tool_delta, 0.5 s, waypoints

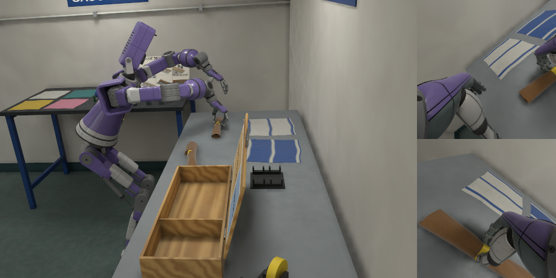R 13 728 2097, -20 98 2, 97 20 -10, 24, tips 16 25 126, 21 64 126, 3 65 127, -12 79 122. L 10 604 2331, -8 100 1, -98 -9 19, 96, tips 15 12 123, 21 -106 124, 4 -107 125, -13 -107 122. Base. Camera 1628, -2 37 93, 100 6 0

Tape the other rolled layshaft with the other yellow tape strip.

R499491473491500500527t498489497i500516498m501516497r500500499 L500500500t500500500i500500500m500500500r500500500 B500500500
